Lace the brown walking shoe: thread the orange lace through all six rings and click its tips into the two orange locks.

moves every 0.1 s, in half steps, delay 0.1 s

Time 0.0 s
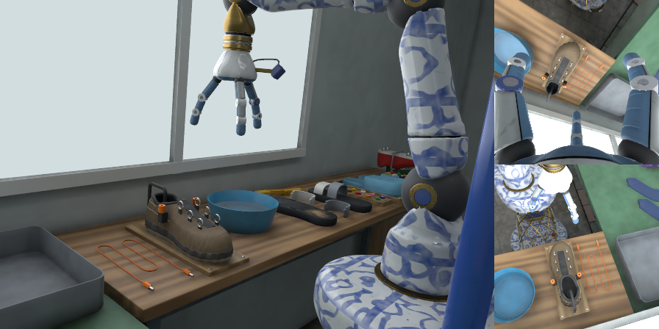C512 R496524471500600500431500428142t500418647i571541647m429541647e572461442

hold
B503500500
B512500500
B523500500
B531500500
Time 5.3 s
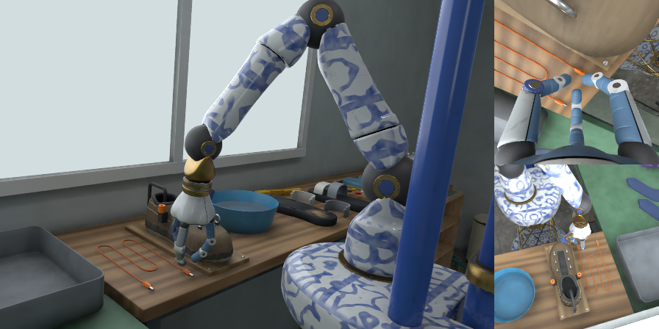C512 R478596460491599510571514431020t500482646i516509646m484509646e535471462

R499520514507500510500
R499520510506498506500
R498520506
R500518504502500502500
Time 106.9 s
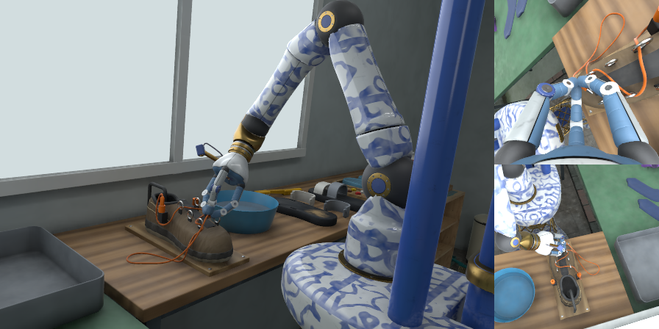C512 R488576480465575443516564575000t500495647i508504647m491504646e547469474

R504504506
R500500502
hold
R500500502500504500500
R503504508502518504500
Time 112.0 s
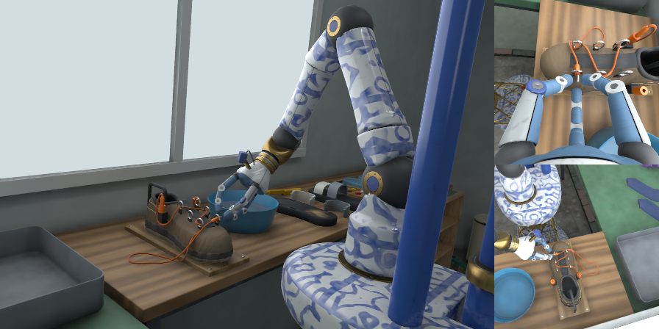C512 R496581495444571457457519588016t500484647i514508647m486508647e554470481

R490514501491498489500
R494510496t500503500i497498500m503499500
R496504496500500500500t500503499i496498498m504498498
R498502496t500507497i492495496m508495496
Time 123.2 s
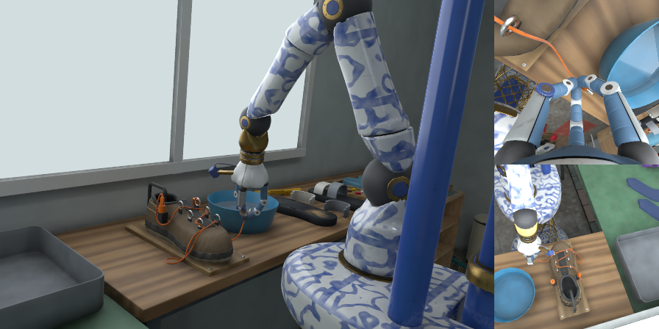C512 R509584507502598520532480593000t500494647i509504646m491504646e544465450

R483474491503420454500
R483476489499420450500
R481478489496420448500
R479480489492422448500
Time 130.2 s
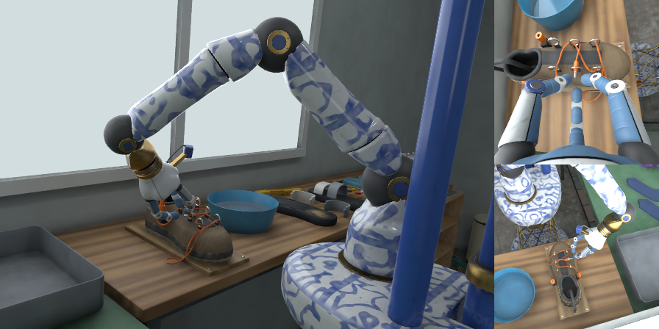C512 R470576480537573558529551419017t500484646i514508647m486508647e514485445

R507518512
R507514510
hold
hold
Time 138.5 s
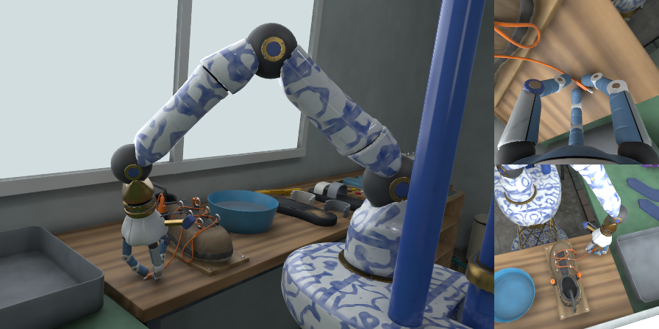C512 R461603455513595527456530415018t500482647i514509646m485508646e512488442

Rt500505500i497498501m504499501
Rt500505500i497498500m504499500
Rt500505500i497498500m504499500
Rt500505500i501501501m500501501
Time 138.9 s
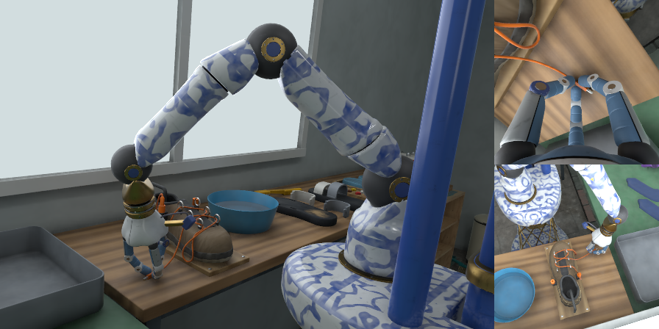C512 R461603455514595527456531415007t500489647i510505646m490505646e511488442

Rt500505500
Rt500501499i499501500m501501500
Rt500505497i494498497m506498497
Rt500506496i492496496m508496496
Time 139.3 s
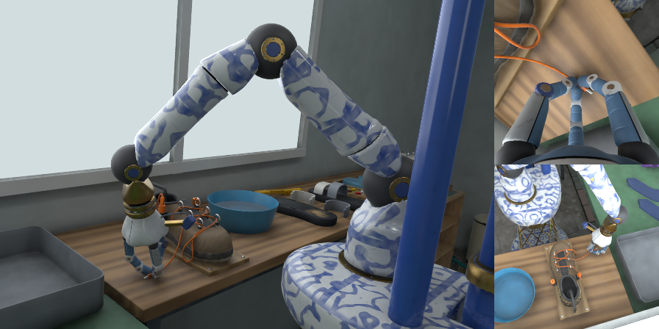C512 R461603456514595527456531415003t500493647i510505646m490505646e511488442

Ri492496497
hold
hold
R500498500
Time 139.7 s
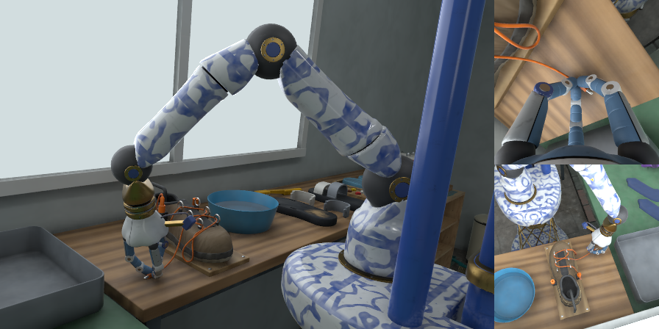C512 R461603456514595527456531416001t500493646i509504646m491504646e511488442

R500492498500500498500
R500484498
R500476500t500505498
R500474500
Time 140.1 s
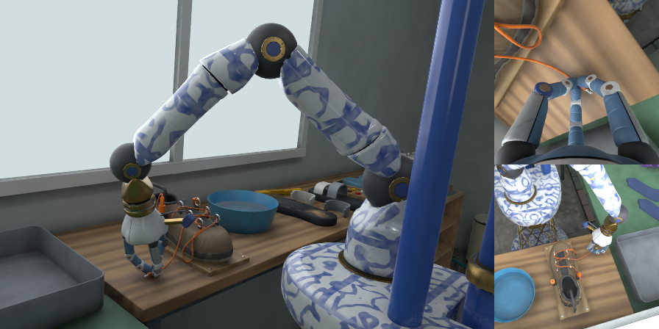C512 R461601455515595527456531416001t500494646i509504646m491504646e512487442

R500476500
R500484500
hold
hold
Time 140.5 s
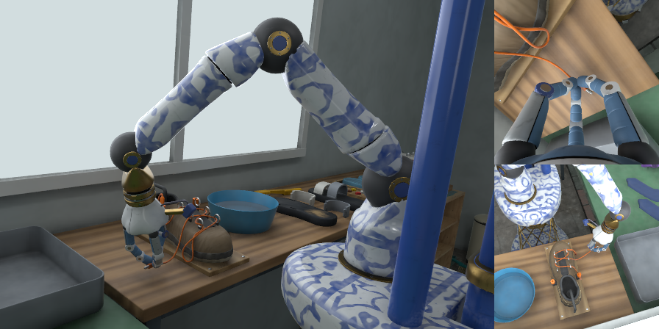C512 R461597455515595527456531415001t500494646i509504646m491504646e514485443

hold
R500490506497520510500
R503478514491544519500
R506466522486566525500
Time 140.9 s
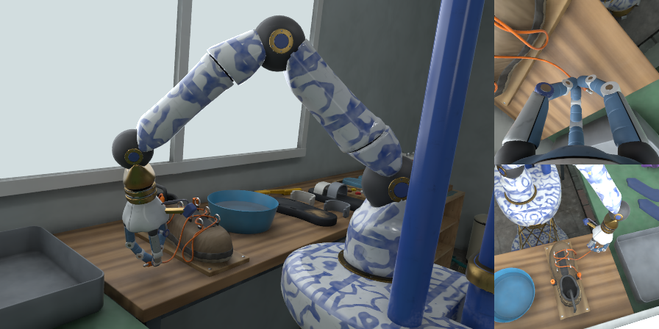C512 R461595456513596524447527420001t500494646i509504646m491504646e515484443

R506460524480580529500e544460521
R506458526478588528500
R506456526473590522500
R506458528471588518500
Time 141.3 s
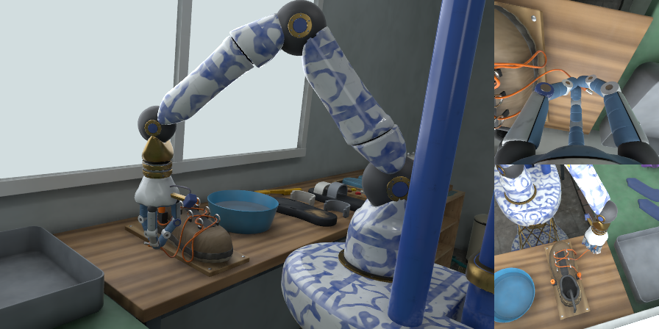C512 R462587460502600506407504463001t500494646i509504646m491504646e524476448

R506458528469588514500
R506460528466590508500
R506462530462588503500
R508468532460584499500
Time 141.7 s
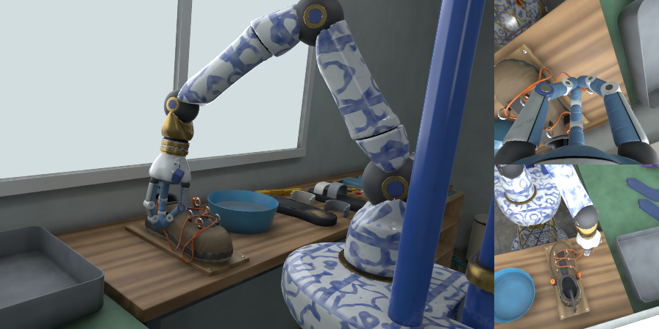C512 R463578465489598485404494528001t500494646i509504646m491504646e532471454

R510470533458584495500
R510474535455582491500
R511478539453582485500
R513482543449578481500
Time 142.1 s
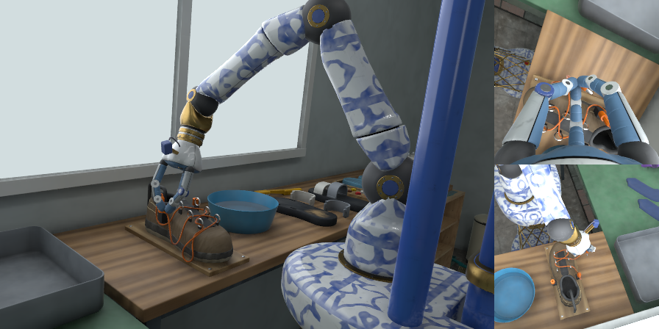C512 R465572472477591465439515578001t500494646i509504646m491504646e537469460

R515484543446576478500
R517488545446572474500
R517490543446568472500
R515496541454554475500
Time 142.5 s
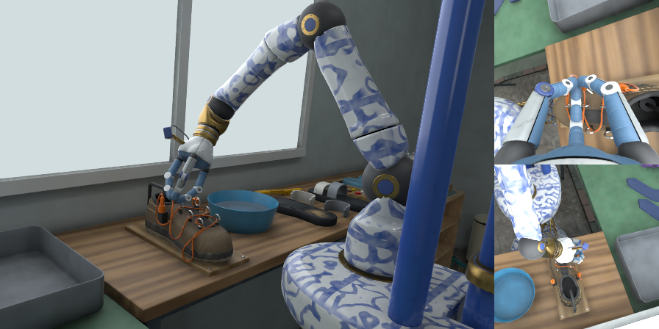C512 R468568481467578446493555583001t500494646i509504646m491504646e537472469

R517504539467536482500
R521512541483518489500
R521518543
R521520539
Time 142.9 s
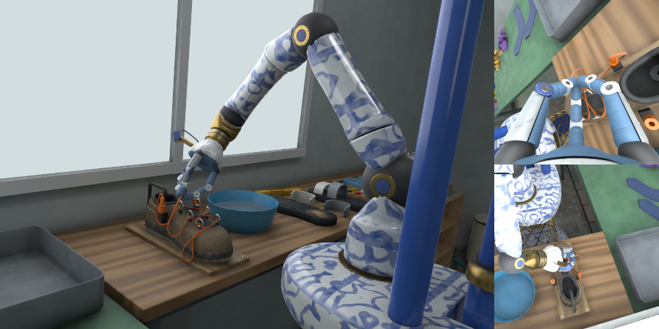C512 R472569490462570439518570569001t500494646i509504646m491504646e536476476

R518518535
R511512521
hold
R500500498500500500500
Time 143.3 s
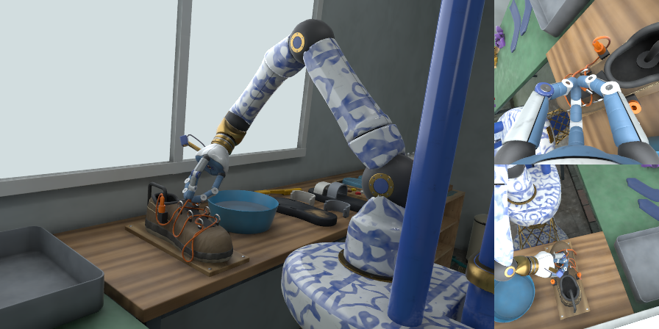C512 R475573496462570439518570569001t500494646i509504646m491504646e535479481

hold
hold
hold
R505502510500512502500e504494496
R507504520502526504500e513488491
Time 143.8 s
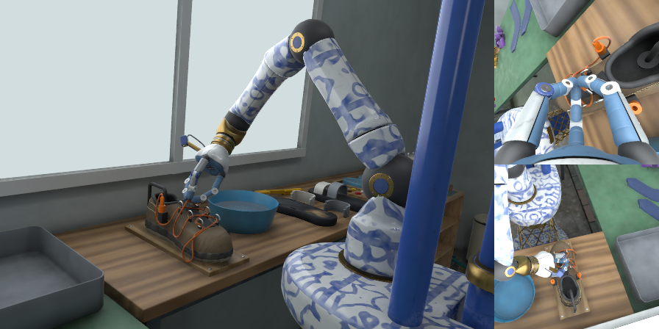C512 R475573496461570440519570569001t500494646i509504646m491504646e535479481

R510504523506532502500
R507504520512532497500
R505504514518530493500
R503504508521528489500
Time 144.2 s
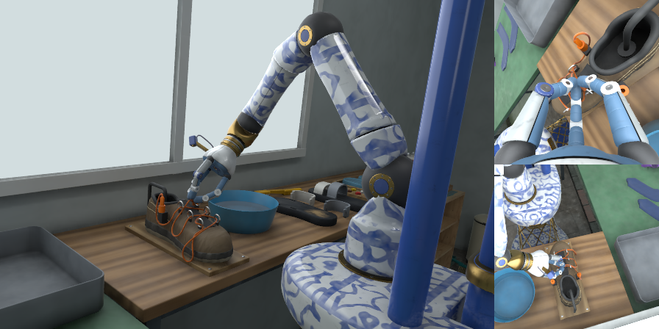C512 R476574500449573454534566567001t500494646i509504646m491504646e538475478

R502504506523524484500
R500504502523518484500
R500502500521512485500
R500502500519508485500
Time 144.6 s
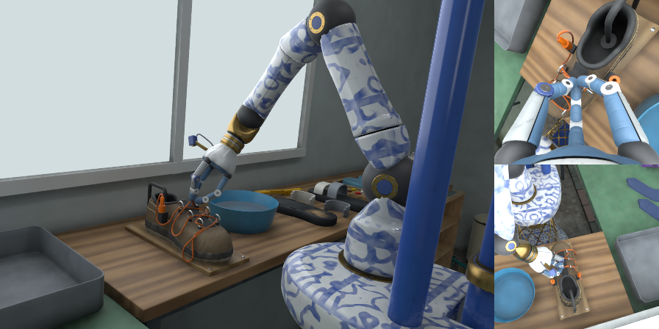C512 R476575502451584474551551569001t500494646i509504646m491504646e542470469

R498504498519504483500m507497497
R498504498519500483500
R498502500513500489500
Rt500502498i495499498m505499498
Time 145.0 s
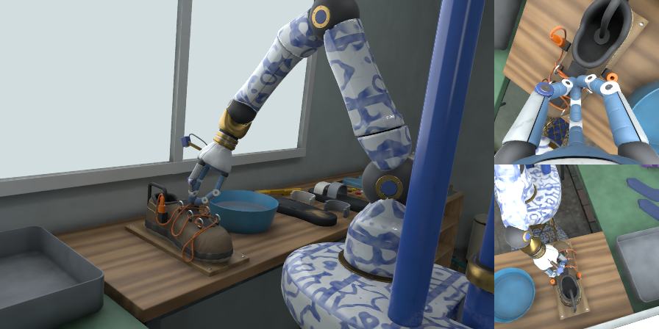C512 R476576502461591487558535574000t500494646i509503646m491503646e542468463

Rt500499500i498500500m502501500
Rt500496500i502502500m498503500
R500500500t500496500i502503500m498504500
Rt500496500i503503500m497504500
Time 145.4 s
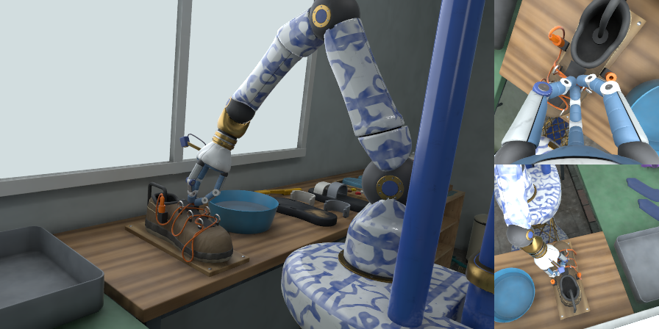C512 R476576502462592488559534574004t500491647i510503646m490503646e541468462

Rt500496500i503503500m497504501
Rt500495500i505505500m495506501
Ri505505500m495507501
Ri504505501m495507501
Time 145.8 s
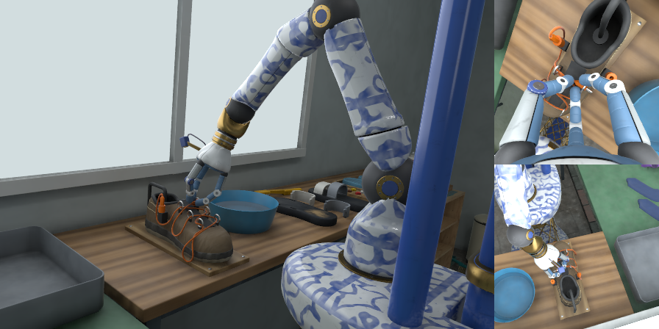C512 R476576502462592488558534574013t500485647i514507646m487505646e541468462

Rm496507501
Ri500501500
Ri499499500m499505501
Rm501503500
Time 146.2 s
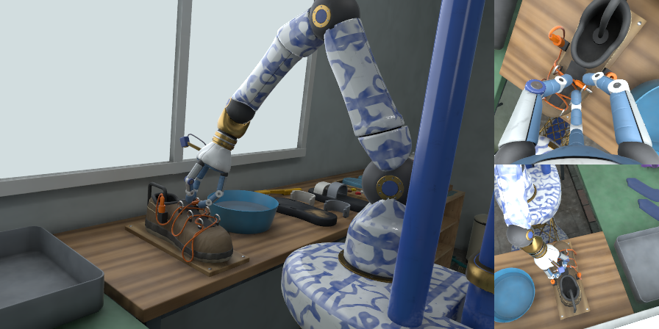C512 R476576502462592488558534574022t500484647i517510647m481511647e541468462

Ri498499500m502502500
Rm503500500
R500496500m504499499
R500484500m505499499
R500472502500498502500m505498498
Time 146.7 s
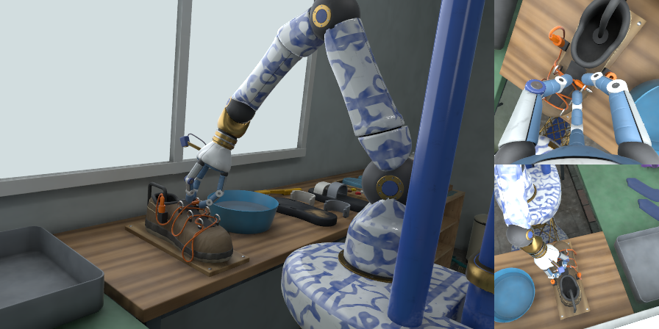C512 R476576502462592488559534574022t500484647i516509647m481512648e542468462

R504474504500488504500m506498499
R507486508503478508500i499499500m505498499
R509494509503468512500m501498500
R513500513503458518500m500498500
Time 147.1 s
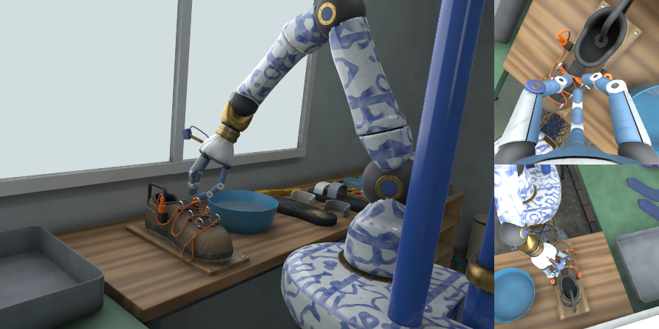C512 R477571503459590485548535580017t500484647i515508647m487510646e544467462

R519504519506444526500
R524506522508434534500
R524506524511430539500
R522506525513434541500
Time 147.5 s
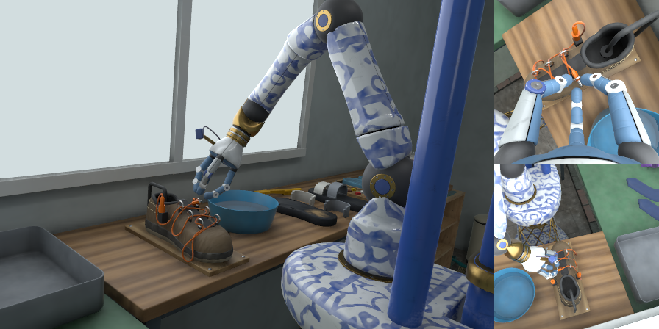C512 R481572506451582471503535594016t500484646i514508647m486508646e545468470

R517506519513446537500
R513506513510460529500
R509506507507474520500
R502506504505484514500
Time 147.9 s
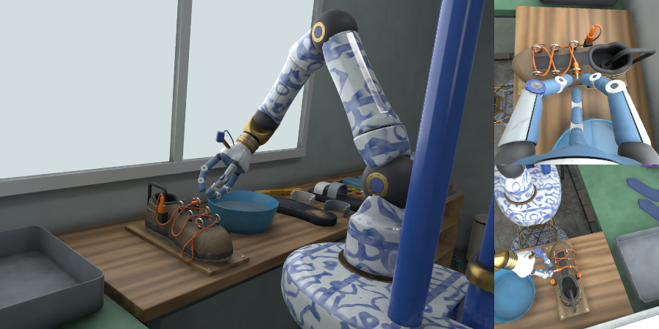C512 R484573510445573459462523590016t500484646i514508647m486508646e546473481

R494512496503490508500
R489518491
R491514493
hold
